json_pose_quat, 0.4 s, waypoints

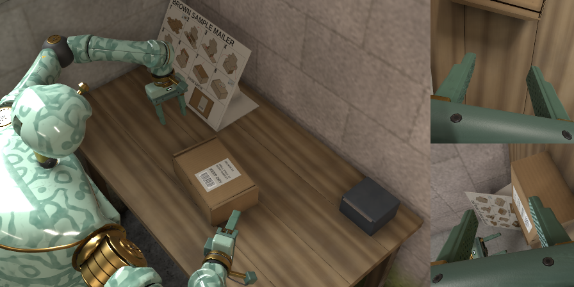R 423 -207 143, 83 52 -19, -19 -7 -98, 60. L 521 192 173, -2 -20 -98, -99 15 -1, 60. Base. Camera -53 -780 1283, 40 54 -74, 77 -63 -4
{"right": {"position": [0.423, -0.207, 0.143], "rotation": [0.562, -0.667, 0.389, -0.296], "gripper": 0.060}, "left": {"position": [0.521, 0.192, 0.173], "rotation": [0.075, 0.648, -0.755, 0.070], "gripper": 0.060}, "base": [0.000, 0.000, 0.000]}

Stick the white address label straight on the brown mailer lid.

{"left": {"position": [0.524, 0.209, 0.177], "rotation": [0.077, 0.646, -0.757, 0.063]}}
